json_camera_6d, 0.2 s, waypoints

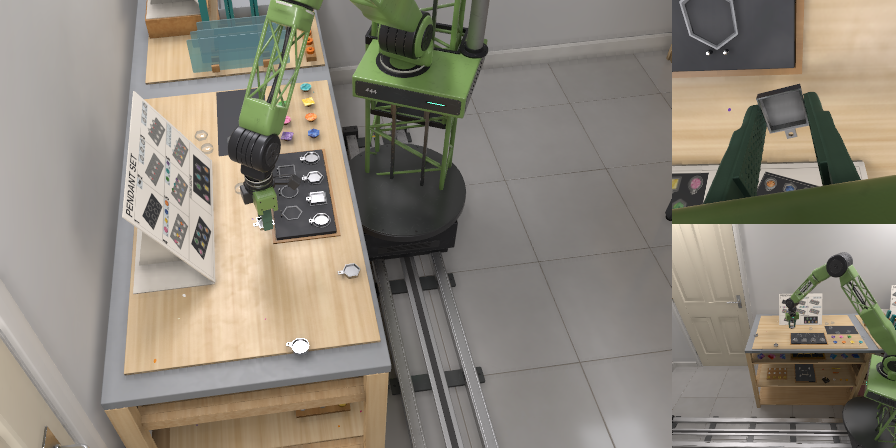R -170 -4 1726, 3 66 75, 35 69 -63, 35. Base. Camera 1359, -3 -66 -75
{"arm": {"position": [-0.170, -0.004, 1.726], "rotation": [0.935, -0.280, 0.216, 0.352, 0.694, -0.628], "gripper": 0.035}, "base": [0.000, 0.000, 0.000]}

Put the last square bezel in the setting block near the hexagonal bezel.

{"arm": {"position": [-0.163, -0.045, 1.761], "rotation": [0.952, -0.249, 0.177, 0.303, 0.710, -0.635], "gripper": 0.033}, "base": [0.001, 0.000, 0.000]}
